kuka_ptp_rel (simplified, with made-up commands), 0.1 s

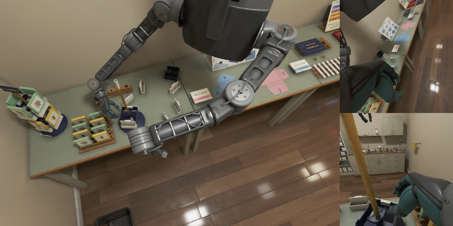R joints -1 38 4 58 101 -72 -60, 400 -434 183, -17 57 -80, 91 40 9, 33, tips 15 23 125, 24 71 126, 7 71 125, -10 40 67. L joints 85 -7 -84 36 98 -104 -129, 587 -31 494, 27 3 -96, 96 9 28, 23, tips 15 -28 125, 24 -66 126, 6 -66 125, -10 -40 66. Torso joints 691. Base. Camera 792 148 1311, -42 -22 -88, -44 90 -1

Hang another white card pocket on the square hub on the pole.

R: PTP_REL {A1 -2.52, A2 0.06, A3 2.06, A4 -0.69, A5 2.12, A6 -3.20, A7 -3.64}
R: GRIP(33.0)
L: PTP_REL {A1 -0.01, A2 0.08, A3 0.00, A4 0.13, A5 0.01, A6 -0.01, A7 0.06}
L: GRIP(22.9)
